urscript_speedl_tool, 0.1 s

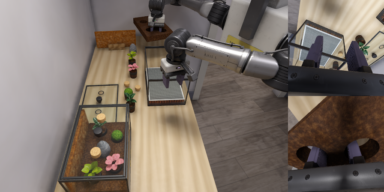R 73 546 1125, 0 100 0, -99 0 11, 38. L 114 493 589, 0 100 0, -95 0 -31, 48. Base. Camera 739, 0 70 72, 100 0 0

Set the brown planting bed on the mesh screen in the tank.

speedl(in_tool([0.030, -0.006, -0.084, 0.01, -0.04, -0.75]), a=5) # right
rq_move(252) # right
speedl(in_tool([0.000, 0.000, 0.000, 0.00, 0.00, 0.00]), a=5) # left
rq_move(125) # left
set_base([0.000, 0.000, 0.00])
